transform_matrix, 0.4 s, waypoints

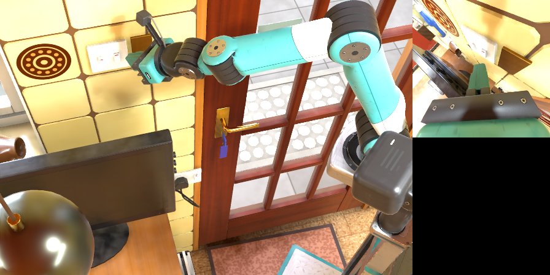R 777 88 1425, 83 -1 -56, -1 -100 0, 0. Camera 257 717 2372, 25 -48 -84, -87 -50 3
matrix: 0.563 -0.010 0.826 0.777 -0.004 -1.000 -0.009 0.088 0.826 0.002 -0.563 1.425; gripper: 0.000

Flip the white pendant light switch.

matrix: 0.562 -0.011 0.827 0.793 -0.009 -1.000 -0.007 0.098 0.827 -0.004 -0.562 1.398
